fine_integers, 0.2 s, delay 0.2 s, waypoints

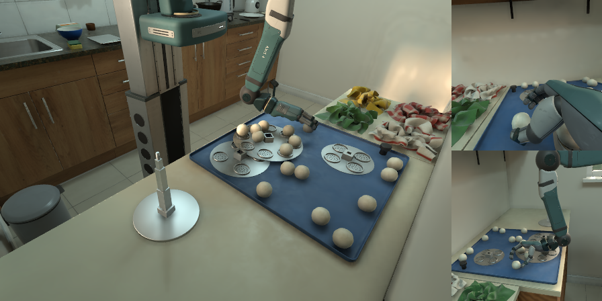R 549 87 41, 60 54 -59, 78 -55 28, 54, tips 15 12 124, 21 81 125, 4 82 125. Base. Camera 701 -770 494, -40 70 -59, 85 52 3
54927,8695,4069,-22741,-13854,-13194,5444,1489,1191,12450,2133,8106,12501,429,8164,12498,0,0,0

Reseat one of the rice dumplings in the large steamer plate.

53492,6647,5021,-23999,-14834,-9709,4877,1492,1685,12436,2136,7913,12498,429,7939,12497,0,0,-2
